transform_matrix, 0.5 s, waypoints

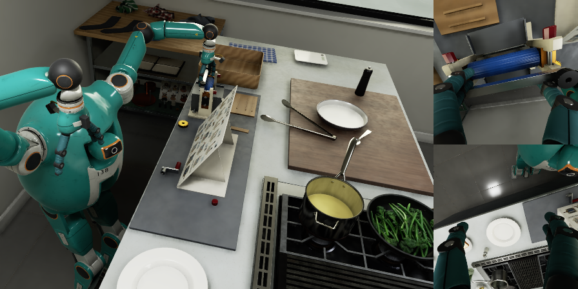R 277 -265 405, 0 0 -100, 0 100 0, 126, tips 0 -75 146, 12 74 147, -12 74 147. L 210 667 188, 0 1 -100, 3 -100 -1, 108, tips 0 62 146, 12 -61 147, -12 -65 146. Base. Camera 870 -827 1078, -27 73 -62, 90 42 10
right matrix: -1.000 0.001 0.002 0.277 0.001 1.000 0.004 -0.265 -0.002 0.004 -1.000 0.405; gripper: 0.126; thumb: 0.000 -0.075 0.146; index: 0.012 0.074 0.147; middle: -0.012 0.074 0.147
left matrix: 0.999 0.034 -0.001 0.210 0.034 -0.999 0.006 0.667 0.000 -0.006 -1.000 0.188; gripper: 0.108; thumb: 0.000 0.062 0.146; index: 0.012 -0.061 0.147; middle: -0.012 -0.065 0.146
base: 0.000 0.000 0.000

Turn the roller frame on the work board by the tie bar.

right matrix: -1.000 0.001 0.002 0.278 0.001 1.000 0.004 -0.265 -0.002 0.004 -1.000 0.405
left matrix: 0.879 0.476 -0.002 0.205 0.476 -0.879 0.009 0.660 0.003 -0.009 -1.000 0.188; gripper: 0.093; middle: -0.012 -0.058 0.148
base: 0.000 0.000 0.001
